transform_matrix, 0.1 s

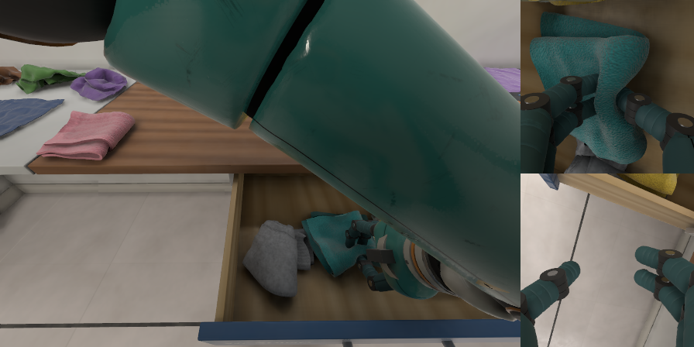R 305 -498 854, 13 24 -96, 91 35 21, 48, tips 0 -33 146, 12 32 147, -12 32 147. L 325 -177 704, 42 1 -91, -91 0 -42, 7, tips 0 13 145, 12 -11 146, -12 -11 146. Base. Head 0 45. Camera 189 0 1036, 71 0 -71, 0 -100 0
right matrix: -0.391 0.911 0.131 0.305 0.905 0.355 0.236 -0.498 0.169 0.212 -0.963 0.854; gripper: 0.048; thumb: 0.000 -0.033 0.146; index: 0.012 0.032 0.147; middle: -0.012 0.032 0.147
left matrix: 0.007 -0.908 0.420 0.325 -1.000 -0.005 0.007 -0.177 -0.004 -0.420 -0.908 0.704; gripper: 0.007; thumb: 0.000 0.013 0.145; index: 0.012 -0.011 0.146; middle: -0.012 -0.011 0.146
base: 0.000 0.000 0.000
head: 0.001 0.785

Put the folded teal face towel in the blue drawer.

right thumb: 0.000 -0.033 0.145; index: 0.012 0.033 0.147
left matrix: 0.005 -0.910 0.414 0.325 -1.000 -0.003 0.006 -0.178 -0.004 -0.414 -0.910 0.704; gripper: 0.000; thumb: 0.000 0.000 0.140; index: 0.012 0.000 0.142; middle: -0.012 -0.003 0.143
